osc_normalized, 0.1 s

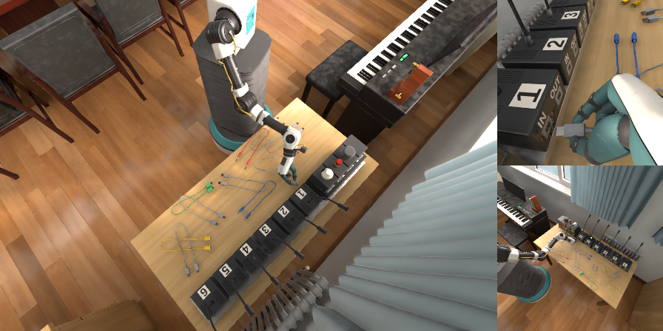R 581 -528 53, 65 -26 -71, -42 -91 -5, 5, tips 9 32 124, 16 59 126, 6 45 62, -10 43 56, -22 42 51. Base. Camera 535 -929 1199, -16 31 -94, 89 45 0

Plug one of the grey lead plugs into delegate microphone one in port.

[0.006, 0.000, -0.002, 0.043, -0.010, -0.066, 1.00, 0.000, 0.000, 0.000, 0.000, 0.000, 0.000, 0.000, 0.000, 0.000, 0.000, 0.000, 0.000, 0.000, 0.000, 0.000, 0.000, 0.000, 0.000]
